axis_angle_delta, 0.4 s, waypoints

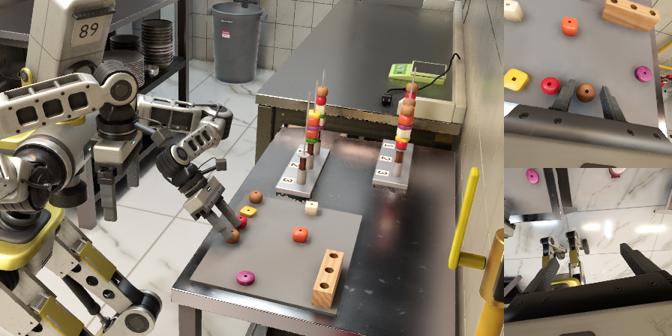R 279 -292 276, 0 0 -100, 0 -100 0, 110. L 433 -7 47, 70 -11 -71, -16 -99 0, 46. Base. Camera 603 -1158 812, -10 88 -46, 99 14 5

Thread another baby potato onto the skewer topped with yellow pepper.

right position: 0.0 0.0 0.0
left position: -0.1 0.1 -1.8; rotation: -0.73 0.68 -0.08 0.1
base: 0.0 0.0 0.0
